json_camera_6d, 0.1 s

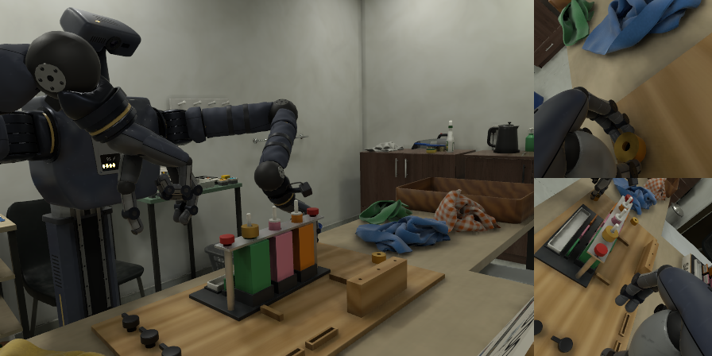R -147 56 535, 5 99 14, 73 -13 67, 50, tips 15 14 124, 23 79 126, 6 79 125, -10 41 66, -21 39 59. L 101 175 1028, 4 99 14, -73 13 -67, 24, tips 14 -26 124, 24 -66 126, 6 -65 125, -10 -40 63, -21 -39 57. Base. Camera 1153, -5 -99 -14
{"right": {"position": [-0.147, 0.056, 0.535], "rotation": [-0.685, -0.068, 0.726, 0.727, -0.129, 0.674], "gripper": 0.050, "thumb": [0.015, 0.014, 0.124], "index": [0.023, 0.079, 0.126], "middle": [0.006, 0.079, 0.125], "ring": [-0.010, 0.041, 0.066], "little": [-0.021, 0.039, 0.059]}, "left": {"position": [0.101, 0.175, 1.028], "rotation": [0.678, 0.076, -0.731, -0.734, 0.129, -0.667], "gripper": 0.024, "thumb": [0.014, -0.026, 0.124], "index": [0.024, -0.066, 0.126], "middle": [0.006, -0.065, 0.125], "ring": [-0.010, -0.040, 0.063], "little": [-0.021, -0.039, 0.057]}, "base": [0.000, 0.000, 0.000]}

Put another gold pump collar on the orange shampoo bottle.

{"right": {"position": [-0.147, 0.056, 0.535], "rotation": [-0.685, -0.068, 0.725, 0.727, -0.129, 0.674], "gripper": 0.051, "thumb": [0.015, 0.014, 0.124], "index": [0.023, 0.079, 0.126], "middle": [0.006, 0.079, 0.125], "ring": [-0.010, 0.041, 0.065], "little": [-0.021, 0.039, 0.059]}, "left": {"position": [0.101, 0.172, 1.027], "rotation": [0.677, 0.077, -0.732, -0.735, 0.130, -0.666], "gripper": 0.009, "thumb": [0.018, -0.054, 0.115], "index": [0.022, -0.051, 0.121], "middle": [0.005, -0.054, 0.120], "ring": [-0.010, -0.040, 0.060], "little": [-0.020, -0.040, 0.055]}, "base": [0.000, 0.000, 0.000]}
